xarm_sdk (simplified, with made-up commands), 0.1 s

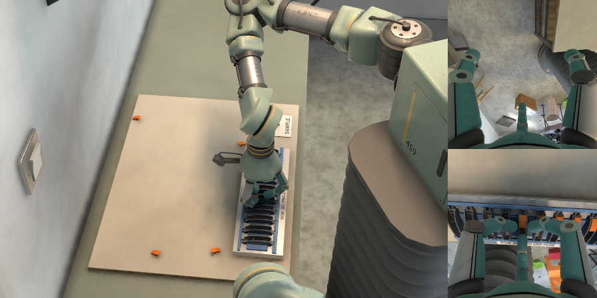R 322 -255 863, 0 2 -100, -78 -62 -1, 19, tips 0 -18 133, 15 9 133, -15 9 133. L 522 292 1106, 0 0 -100, 0 -100 0, 142, tips 0 82 147, 71 -41 147, -71 -41 147. Base. Camera 722 750 2113, -21 -67 -71, -95 31 -1
right.set_servo_cartesian([321.6, -255.2, 863.5, -179.3, 1.1, -51.4])
right.set_gripper_position(116)
right.move_thumb(0.0, -18.0, 132.9)
right.move_index(15.2, 9.1, 132.8)
right.move_middle(-15.1, 8.5, 132.5)
left.set_servo_cartesian([522.2, 292.2, 1105.6, 180.0, 0.1, 0.0])
left.set_gripper_position(850)
left.move_thumb(0.0, 82.0, 146.6)
left.move_index(71.1, -41.0, 146.5)
left.move_middle(-71.1, -41.0, 146.5)
base.move(0.0, 0.0, 0.0)

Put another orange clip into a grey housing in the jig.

right.set_servo_cartesian([322.4, -255.7, 868.3, -179.4, 1.2, -51.9])
right.set_gripper_position(115)
right.move_thumb(0.0, -17.8, 133.0)
right.move_index(14.5, 9.2, 132.7)
right.move_middle(-15.3, 8.8, 132.6)
left.set_servo_cartesian([522.4, 292.2, 1105.5, 179.9, 0.1, 0.0])
base.move(-0.2, 0.0, 0.0)
